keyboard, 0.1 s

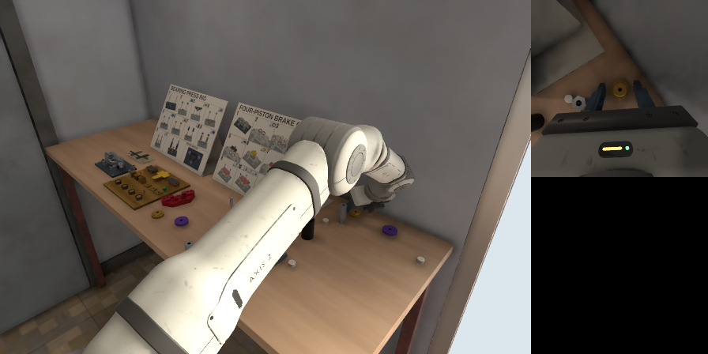R 259 544 822, -17 80 58, 96 0 28, 50. Base. Camera 571, -1 47 88, 100 1 0

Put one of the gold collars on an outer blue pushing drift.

> f2 s1 x5
